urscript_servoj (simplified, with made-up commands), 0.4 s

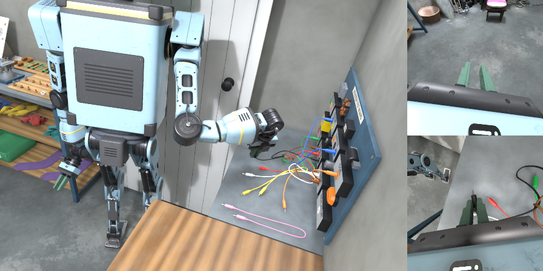R joints -44 3 83 110 70 -97 -88, -106 -573 879, 25 9 -96, 38 -93 2, 10. L joints 19 14 -117 28 91 -58 1, -120 326 504, -80 26 -55, 42 89 -20, 22. Torso joints 509. Base. Camera -1047 -377 1598, 82 2 -58, 10 -99 11
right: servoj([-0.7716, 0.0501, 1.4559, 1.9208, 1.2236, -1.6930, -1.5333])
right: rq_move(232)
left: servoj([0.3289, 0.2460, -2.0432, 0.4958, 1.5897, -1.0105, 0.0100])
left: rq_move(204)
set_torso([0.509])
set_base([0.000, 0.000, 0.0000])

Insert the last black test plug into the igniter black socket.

right: servoj([-0.7813, 0.0261, 1.6641, 2.0256, 1.3508, -1.7609, -1.1040])
right: rq_move(255)
left: servoj([0.3264, 0.2438, -2.0422, 0.4898, 1.5911, -1.0111, 0.0059])
set_base([0.000, 0.000, -0.0001])
